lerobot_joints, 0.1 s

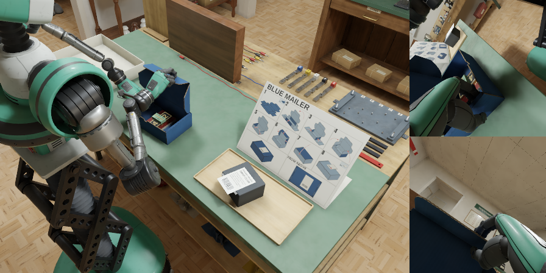R joints 10 25 -54 108 -79 -56 94, 489 -38 1053, 90 1 -44, 44 -1 90, 12, tips 15 35 123, 25 63 126, 7 63 125, -10 42 57, -22 42 51. L joints 79 50 -120 100 106 -20 -70, 404 123 870, 26 1 -97, 8 100 3, 16, tips 15 -30 125, 25 -62 126, 6 -60 125, -10 -41 57, -22 -42 51. Torso joints 399. Base. Camera -267 -876 1847, 53 47 -71, 66 -75 0
{"right_j1.pos": 10.4, "right_j2.pos": 24.9, "right_j3.pos": -54.5, "right_j4.pos": 108.2, "right_j5.pos": -78.5, "right_j6.pos": -56.3, "right_j7.pos": 94.2, "right_grip.pos": 13, "right_thumb_x.pos": 14.9, "right_thumb_y.pos": 35.3, "right_thumb_z.pos": 122.6, "right_index_x.pos": 24.6, "right_index_y.pos": 62.6, "right_index_z.pos": 126.2, "right_middle_x.pos": 6.5, "right_middle_y.pos": 62.6, "right_middle_z.pos": 125.2, "right_ring_x.pos": -9.9, "right_ring_y.pos": 42.3, "right_ring_z.pos": 56.7, "right_little_x.pos": -22.3, "right_little_y.pos": 41.7, "right_little_z.pos": 51.3, "left_j1.pos": 78.6, "left_j2.pos": 49.8, "left_j3.pos": -119.7, "left_j4.pos": 99.6, "left_j5.pos": 105.8, "left_j6.pos": -20.1, "left_j7.pos": -70.2, "left_grip.pos": 16, "left_thumb_x.pos": 15.1, "left_thumb_y.pos": -30.3, "left_thumb_z.pos": 124.7, "left_index_x.pos": 24.5, "left_index_y.pos": -61.7, "left_index_z.pos": 125.9, "left_middle_x.pos": 6.4, "left_middle_y.pos": -60.1, "left_middle_z.pos": 124.8, "left_ring_x.pos": -9.9, "left_ring_y.pos": -41.4, "left_ring_z.pos": 57.2, "left_little_x.pos": -22.0, "left_little_y.pos": -41.6, "left_little_z.pos": 51.5, "t1.pos": 399.2, "forward.pos": 0.0, "left.pos": 0.0, "turn_left.pos": 0.0}

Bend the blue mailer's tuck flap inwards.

{"right_j1.pos": 9.5, "right_j2.pos": 25.9, "right_j3.pos": -49.4, "right_j4.pos": 117.3, "right_j5.pos": -57.5, "right_j6.pos": -56.3, "right_j7.pos": 75.6, "right_grip.pos": 46, "right_thumb_x.pos": 14.9, "right_thumb_y.pos": 15.5, "right_thumb_z.pos": 123.7, "right_index_x.pos": 23.6, "right_index_y.pos": 79.1, "right_index_z.pos": 124.7, "right_middle_x.pos": 6.6, "right_middle_y.pos": 78.5, "right_middle_z.pos": 124.8, "right_ring_x.pos": -9.9, "right_ring_y.pos": 40.7, "right_ring_z.pos": 61.6, "right_little_x.pos": -21.3, "right_little_y.pos": 40.2, "right_little_z.pos": 55.4, "left_j1.pos": 80.1, "left_j2.pos": 50.6, "left_j3.pos": -120.4, "left_j4.pos": 101.3, "left_j5.pos": 104.5, "left_j6.pos": -20.4, "left_j7.pos": -68.2, "left_grip.pos": 45, "left_thumb_x.pos": 15.1, "left_thumb_y.pos": -15.1, "left_thumb_z.pos": 124.2, "left_index_x.pos": 23.5, "left_index_y.pos": -78.0, "left_index_z.pos": 125.4, "left_middle_x.pos": 6.4, "left_middle_y.pos": -76.9, "left_middle_z.pos": 125.3, "left_ring_x.pos": -9.9, "left_ring_y.pos": -40.3, "left_ring_z.pos": 62.2, "left_little_x.pos": -21.4, "left_little_y.pos": -40.1, "left_little_z.pos": 55.5, "t1.pos": 399.2, "forward.pos": -0.1, "left.pos": 0.0, "turn_left.pos": 0.0}
